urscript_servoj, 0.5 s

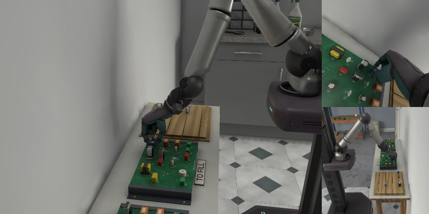R joints -5 44 21 113 59 -29 -49, 538 164 43, 4 1 -100, 100 -1 4, 3, tips 15 35 124, 16 60 125, 7 45 63, -10 43 56, -22 42 51. Torso joints 643. Base. Camera 347 1111 586, 15 -91 -39, -99 -17 -1
servoj([-0.0864, 0.7762, 0.3715, 1.9649, 1.0332, -0.5010, -0.8490])
rq_move(248)
set_thumb([0.015, 0.035, 0.124])
set_index([0.016, 0.060, 0.125])
set_middle([0.007, 0.045, 0.063])
set_ring([-0.010, 0.043, 0.056])
set_little([-0.022, 0.042, 0.051])
set_torso([0.643])
set_base([0.000, 0.000, 0.0000])

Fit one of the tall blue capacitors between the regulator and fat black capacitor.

servoj([-0.0850, 0.7944, 0.3749, 1.9634, 1.0125, -0.5120, -0.8312])
rq_move(255)
set_thumb([0.019, 0.063, 0.111])
set_index([0.021, 0.031, 0.111])
set_middle([0.006, 0.045, 0.063])
set_little([-0.021, 0.042, 0.051])
